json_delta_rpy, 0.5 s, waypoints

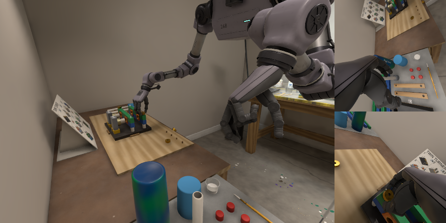R 402 -400 141, -1 -2 -100, 94 35 -2, 31, tips 15 23 124, 23 70 125, 5 70 125, -11 40 66, -27 38 59. L 449 342 298, 4 37 -93, -52 80 30, 65, tips 15 -7 125, 24 -86 125, 5 -87 125, -11 -40 66, -27 -37 60. Base. Camera 772 510 466, -49 -81 -32, -84 53 -5

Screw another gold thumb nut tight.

{"right": {"position": {"x": 1.4, "y": 0.2, "z": 0.8}, "rotation": {"roll": 1.3, "pitch": 0.0, "yaw": 61.6}, "thumb": {"thumb_x": -0.6, "thumb_y": -0.4, "thumb_z": 0.3}, "index": {"index_x": -0.3, "index_y": 0.2, "index_z": 0.2}, "middle": {"middle_x": 0.0, "middle_y": -1.2, "middle_z": -1.1}, "ring": {"ring_x": -0.2, "ring_y": -0.1, "ring_z": -0.5}, "little": {"little_x": -0.3, "little_y": 0.0, "little_z": -0.5}}, "left": {"position": {"x": 1.2, "y": 0.7, "z": 0.3}, "rotation": {"roll": 0.5, "pitch": 0.1, "yaw": 0.2}, "thumb": {"thumb_x": 0.1, "thumb_y": 0.0, "thumb_z": -0.1}, "index": {"index_x": 0.4, "index_y": 0.2, "index_z": 0.3}, "middle": {"middle_x": 0.0, "middle_y": -0.6, "middle_z": 0.1}, "ring": {"ring_x": 0.1, "ring_y": 0.0, "ring_z": -0.7}, "little": {"little_x": 0.0, "little_y": -0.4, "little_z": 0.4}}, "base": {"forward": -0.3, "left": 0.7, "turn_left": 0.0}}
